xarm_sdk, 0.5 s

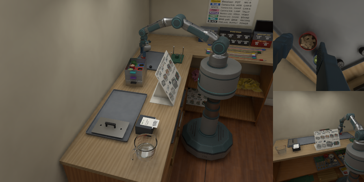R 741 -160 71, 0 0 -100, -58 81 0, 58. Base. Camera 161 1872 1116, 26 -78 -58, -96 -29 -3
arm.set_servo_cartesian([740.8, -160.2, 71.3, 179.8, -0.2, -144.5])
arm.set_gripper_position(545)
base.move(0.0, 0.0, 0.0)

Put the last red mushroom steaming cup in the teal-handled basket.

arm.set_servo_cartesian([741.1, -159.2, 50.9, 180.0, -0.3, -144.7])
